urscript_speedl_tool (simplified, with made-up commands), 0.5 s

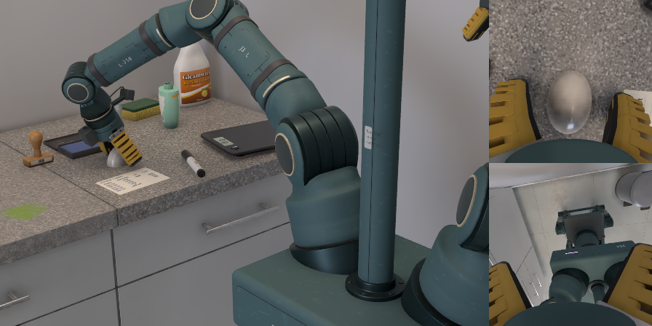R 433 310 1368, 0 100 0, 63 0 -77, 87. L -282 605 1680, 33 91 27, 63 0 -78, 71. Camera 623, -1 35 94, 100 2 0

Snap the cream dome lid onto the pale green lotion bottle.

right: speedl(in_tool([0.000, 0.000, 0.000, 0.00, 0.00, 0.00]), a=5)
right: rq_move(1)
left: speedl(in_tool([0.000, 0.000, 0.000, 0.00, 0.00, 0.00]), a=5)
left: rq_move(142)
